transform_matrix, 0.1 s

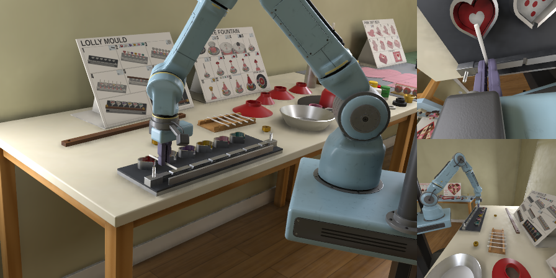R 508 91 836, 0 0 -100, -51 -86 0, 4. Base. Camera 145 1149 1303, 22 -91 -34, -96 -26 7
matrix: 0.858 -0.513 -0.001 0.508 -0.513 -0.858 -0.001 0.091 0.000 0.001 -1.000 0.836; gripper: 0.004
base: 0.000 0.000 0.000

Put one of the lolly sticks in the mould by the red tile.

matrix: 0.862 -0.507 -0.004 0.509 -0.507 -0.862 0.006 0.091 -0.006 -0.003 -1.000 0.831; gripper: 0.001
